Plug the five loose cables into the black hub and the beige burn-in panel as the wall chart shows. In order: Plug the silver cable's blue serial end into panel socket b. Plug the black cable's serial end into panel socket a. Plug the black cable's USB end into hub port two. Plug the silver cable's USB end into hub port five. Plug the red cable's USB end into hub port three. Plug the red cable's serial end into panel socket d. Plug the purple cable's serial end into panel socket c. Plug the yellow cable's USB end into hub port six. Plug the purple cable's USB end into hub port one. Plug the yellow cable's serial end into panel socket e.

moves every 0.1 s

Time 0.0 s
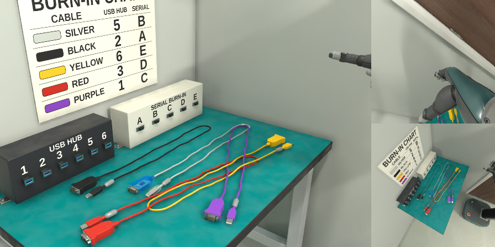C523 R589550443458497591589518541096t515488623i521606624m504606625r487607622l472604602e665553382

R500500499
B502502503
B509506512
B518512524
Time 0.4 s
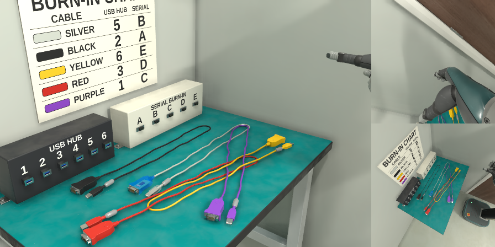C523 R585550441456497590588519543096t515488623i521606624m504606625r487607622l472604602e664553382

B527519536
B534525547
B541530556
B547534564
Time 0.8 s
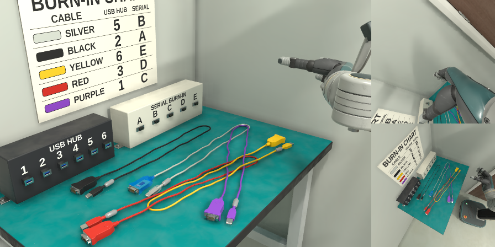C523 R555550432444497583581518556096t515488623i521606624m504606625r487607622l472604602e644553384

B551538570
B553541575
B554542577
B554542577
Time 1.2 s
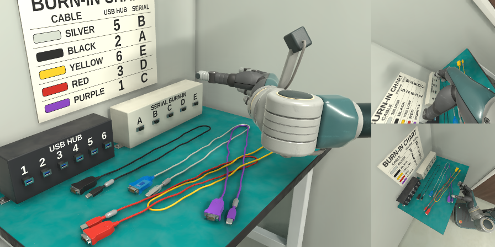C523 R513550409427498568567518572096t515488623i521606624m504606625r487607622l472604602e611553382

B554541575
B552540572
B548536567
B542532560
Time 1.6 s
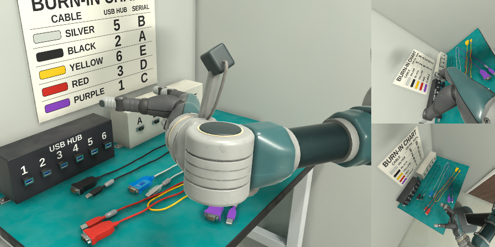C523 R479550379415498552551518584096t515488623i521606624m504606625r487607622l472604602e580553373

B536527551
B529521541
B521515529
B513508517
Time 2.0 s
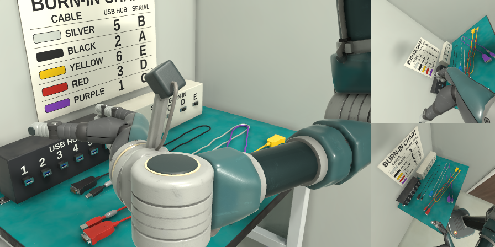C523 R464550360409497542541518589096t515488623i521606624m504606625r487607622l472604602e564553365

hold
hold
hold
hold
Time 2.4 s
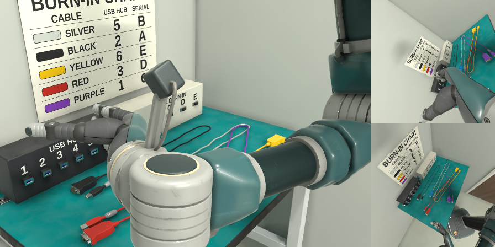C523 R465550360409497542541519589096t515488623i521606624m504606625r487607622l472604602e562553364

hold
hold
hold
hold
hold
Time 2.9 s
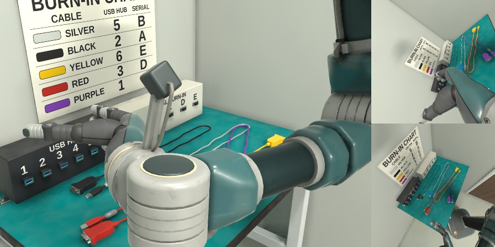C523 R464550360409497542541518589096t515488623i521606624m504606625r487607622l472604602e562553364

hold
Ri501500500r500487501l500497502
Ri502500500m501500500r500460494l502476507
Ri502500500m502500500r502440468l506444494
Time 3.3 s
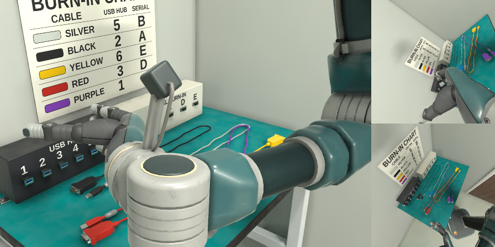C523 R464550360409497542541518589096t515488623i522605624m504606625r487588622l472596606e562553364

Rm502500500r503451451l507441464
Rr502478455l504465454
Rr501496477l501493469
Rl500501487
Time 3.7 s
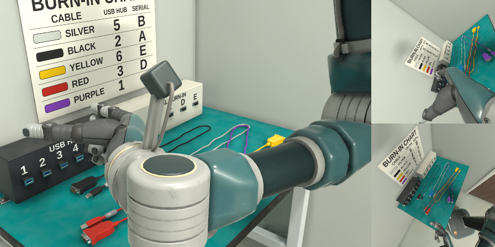C523 R464550360409498542541518589096t515488623i523606624m506606625r490540569l478538565e562553364

Rt500501500i500497501m500499500r500501497
R494498504503497501500t500506501i500490501m500493500e493503512
R485496511507494501500t500511501i500486501m500488500r500500499e484506530
R473494520512489501500t500515501i501488500m500488500e479507544
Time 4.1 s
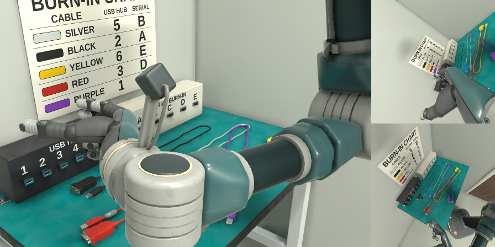C523 R460549363407494536535513593083t515497624i523593626m506597625r490540566l478539560e559555370

R463493528516485501500t500513500i501489500m500488500e477504556
R460494531519482499500t500512500i500489500m500488500e478499564
R462497530520481496500t500513500i500489500m500488500e482492565
R468502528520481493500t500512500i500490500m500488500
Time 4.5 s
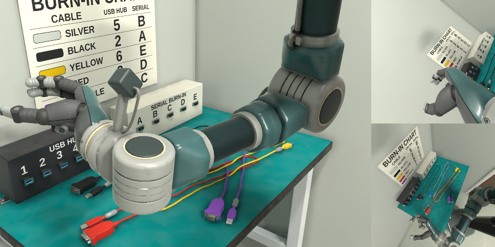C523 R445547373401490512513489599056t515511624i524580626m506583625r490540566l479539560e550554395

R474506527520482491500t500504500i500495500m500495500
R480512527519483488500t500502500i500497500m500495500
R485517529519484485500t500499500m500499500
R492522530518485483500t500508499i499495499m500496499r500500499l500501499
